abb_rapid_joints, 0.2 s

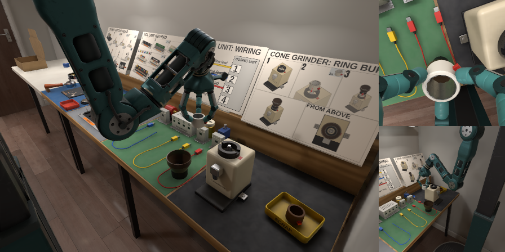R joints 8 3 124 32 -98 140, 411 11 1028, 0 1 -100, -71 -70 -1, 40, tips 0 -28 152, 23 13 151, -25 14 152. Torso joints 835. Base. Camera -36 -449 1355, 58 65 -49, 75 -67 -1
MoveAbsJ [8.4,2.9,123.7,31.9,-98.3,139.8], vmax, fine, tool0;
g_MoveTo 39.5;
Set_thumb [0.0,-28.4,151.9];
Set_index [23.4,13.5,151.2];
Set_middle [-24.9,14.4,151.7];
Set_torso [835.2];
Set_base [0.0,0.0,0.0];

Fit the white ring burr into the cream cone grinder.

MoveAbsJ [17.8,3.7,122.6,31.3,-98.1,139.4], vmax, fine, tool0;
g_MoveTo 24.8;
Set_thumb [0.0,-12.8,146.3];
Set_index [6.4,3.5,144.2];
Set_middle [-5.9,2.9,143.2];
Set_base [-0.1,0.0,0.0];
